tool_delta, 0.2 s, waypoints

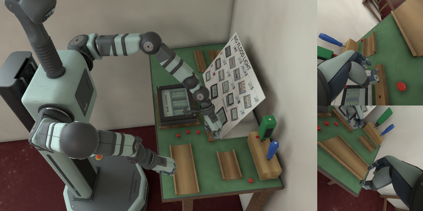R -47 978 479, 0 100 1, 100 0 2, 23, tips 12 14 104, 13 64 105, 5 37 62, -9 34 55. L 153 1049 683, 0 100 0, -57 0 82, 9, tips 15 -24 91, 14 -55 92, 5 -37 63, -8 -34 55. Base. Camera 1869, -6 77 64, 100 8 0

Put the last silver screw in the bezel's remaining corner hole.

R500500500500500500501t501500500i500500500m500500500r500500500 L499499506500500500501t500500501i500500500m500501500r500500500 B500500500
